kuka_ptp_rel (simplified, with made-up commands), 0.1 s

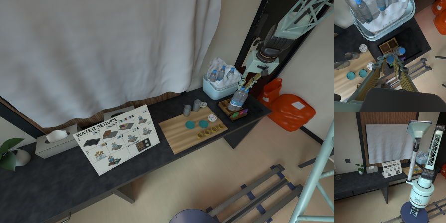R joints -7 37 99 3 29 -9, 891 112 271, 24 5 -97, 23 -97 0, 27. Torso joints 124. Base. Camera 49 245 819, 58 30 -76, 46 -89 0

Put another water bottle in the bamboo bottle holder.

PTP_REL {A1 -0.01, A2 0.02, A3 0.06, A4 0.00, A5 -0.09, A6 0.01}
GRIP(23.9)
